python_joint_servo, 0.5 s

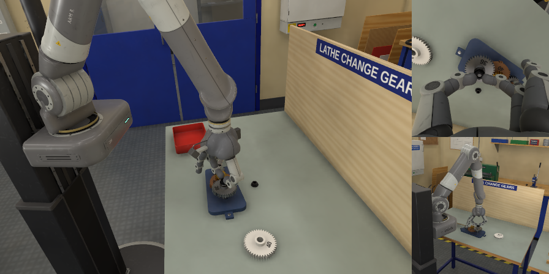R joints 20 30 22 128 -34 29 -115, 472 -3 85, 1 0 -100, -65 76 -1, 9, tips 0 -19 158, 30 96 176, 0 13 160, -30 95 176. Torso joints 859. Base. Camera 544 -642 619, -15 85 -51, 99 12 -9
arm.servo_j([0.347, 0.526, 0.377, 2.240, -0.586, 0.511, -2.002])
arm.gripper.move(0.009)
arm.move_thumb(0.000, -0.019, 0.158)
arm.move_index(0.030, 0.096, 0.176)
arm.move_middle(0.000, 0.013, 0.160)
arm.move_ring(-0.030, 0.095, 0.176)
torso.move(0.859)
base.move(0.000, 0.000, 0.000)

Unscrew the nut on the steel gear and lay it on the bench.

arm.servo_j([0.391, 0.491, 0.417, 2.247, -0.566, 0.553, -2.060])
arm.gripper.move(0.000)
arm.move_thumb(0.000, -0.015, 0.156)
arm.move_index(0.030, 0.095, 0.176)
arm.move_middle(0.000, 0.006, 0.156)
